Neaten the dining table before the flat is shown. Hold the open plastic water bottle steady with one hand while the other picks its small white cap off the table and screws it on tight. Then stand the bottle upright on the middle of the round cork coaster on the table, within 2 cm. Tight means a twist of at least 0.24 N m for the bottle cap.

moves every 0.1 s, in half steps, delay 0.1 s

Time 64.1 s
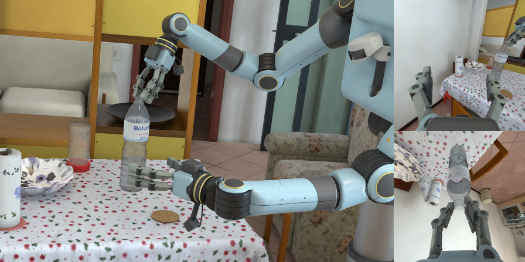C517 R468611692467585459578500438023e559595730 L483625586422500563563500578104e603611570

R502472392499478502500 L500500500
R502472392496480501500
R504472391496480501500
R504474391498478501500
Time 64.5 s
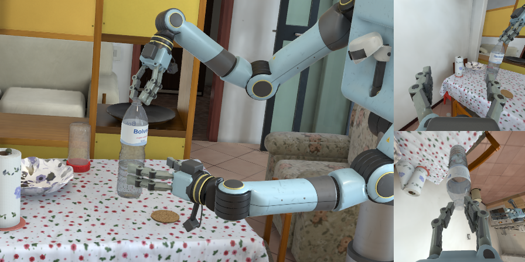C517 R468607669474585454587500450023e552597710 L483625586422500563563500578104e603611570

R502472392499478502500
R502472392498480501500
R502472392496480501500
R504472391496480501500
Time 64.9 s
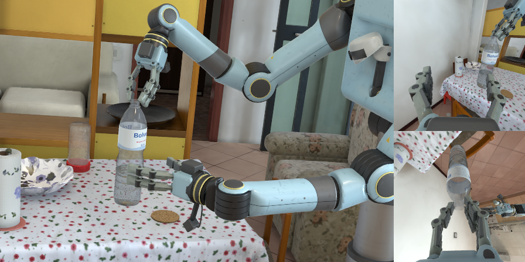C517 R468602646481585451594500465023e547593690 L483625586422500563563500578104e603611570

R504472391498480501500
R504472391498478501500
R503472394498478501500
R504474400498480501500
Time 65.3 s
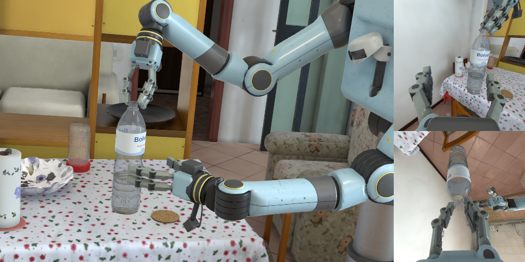C517 R468597623490585448598499480023e543585673 L483625586422500563563500578104e603611570

R506476414499484502500
R508478428499486502500
R504482445498490501500
R504486462498492501500 L502498501
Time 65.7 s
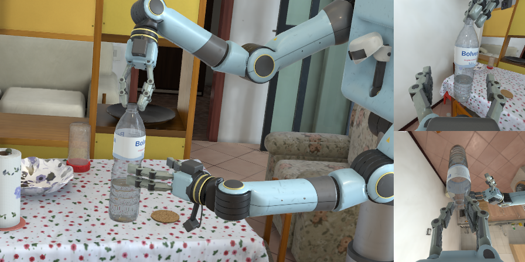C517 R469593603496585447600500493023e541574661 L483626586422500563563500578104e603611570

R503492479
R502494493
R500494500500500500500
hold
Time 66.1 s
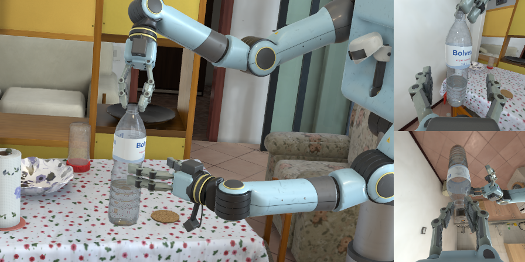C517 R470592597498584447600500496023e541570658 L483625586422500563563500578104e603611570

hold
hold
hold
hold
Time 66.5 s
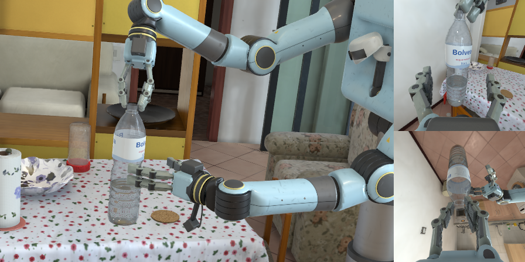C517 R469592597498585447600500497023e540569658 L483625586422500563563500578104e603611570

R502496501
L502496501
R502494501
R502494501
